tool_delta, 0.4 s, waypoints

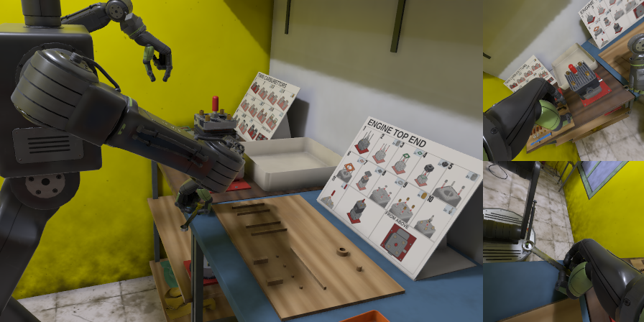R -108 563 1051, 6 100 0, -97 6 21, 6, tips 17 31 106, 18 62 106, 6 43 74, -10 40 66, -21 39 60. L -243 217 1278, 0 100 0, -93 0 -36, 10, tips 15 -29 124, 15 -65 126, 6 -44 74, -10 -40 66, -22 -39 60. Base. Camera 559, 2 35 94, 100 -4 0

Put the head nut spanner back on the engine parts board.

R501498504501500500499t500499500i500496501m500500500r500500500l500500500 L500500500500500500499t500500500i500500500m500501499r500501499l500500500 B500500500
